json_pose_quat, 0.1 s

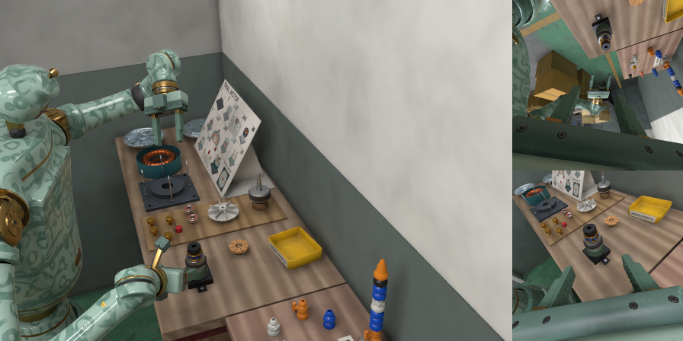R 450 -209 153, 28 81 -52, 95 -31 3, 74. L 441 80 359, 1 -66 -75, 93 -27 25, 54. Camera 600 -1172 973, 5 86 -50, 100 -8 -4
{"right": {"position": [0.450, -0.209, 0.153], "rotation": [0.277, -0.703, -0.516, -0.403], "gripper": 0.074}, "left": {"position": [0.441, 0.080, 0.359], "rotation": [0.295, 0.773, 0.528, -0.193], "gripper": 0.054}}

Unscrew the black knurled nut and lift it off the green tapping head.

{"right": {"position": [0.465, -0.196, 0.111], "rotation": [0.255, -0.730, -0.508, -0.380]}, "left": {"position": [0.447, 0.055, 0.333], "rotation": [0.246, 0.815, 0.500, -0.159]}}
